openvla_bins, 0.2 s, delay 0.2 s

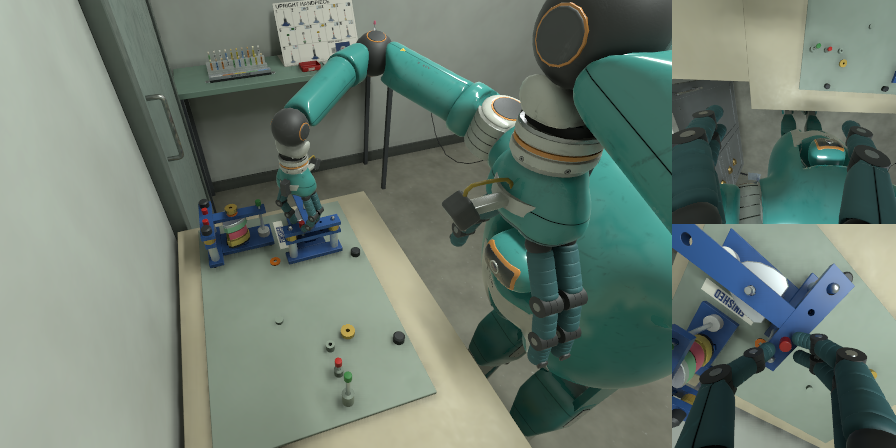R -82 -7 886, 2 75 66, 87 31 -38, 19, tips 0 -18 145, 12 17 146, -12 18 147. L 162 59 383, 2 75 66, -30 -63 72, 126, tips 0 75 145, 12 -74 147, -12 -74 147. Base. Camera 707, -2 -75 -66

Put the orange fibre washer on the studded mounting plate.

128 127 127 128 128 128 40 128 128 128 128 128 128 128 128 128 128 128 128 128 128 128 255 128 128 128 128 128 128 128 128 128 128 128 128
